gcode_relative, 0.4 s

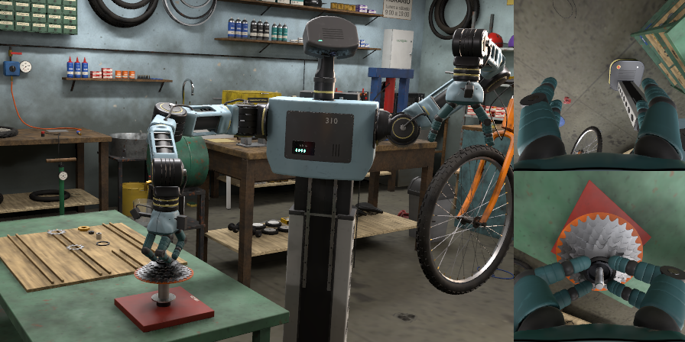R 569 -290 121, 0 -2 -100, -100 10 0, 19, tips 19 -17 109, 19 18 109, -19 18 109, -19 -17 109. L 353 369 444, 0 0 -100, 0 -100 0, 112, tips 19 66 131, 19 -66 131, -19 -66 131, -19 66 131. Base. Camera 1852 228 595, -96 -23 -17, -24 97 4

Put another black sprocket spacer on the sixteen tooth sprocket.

T1 G91 G1 X0.1 Y0.3 Z-1.3 A0.0 B0.0 C0.0 S27.8
T1 M100 (thumb) 0.0 -7.5 1.4
T1 M100 (index) 0.0 10.1 2.8
T1 M100 (middle) 0.0 9.1 2.5
T1 M100 (ring) 0.0 -9.0 2.6
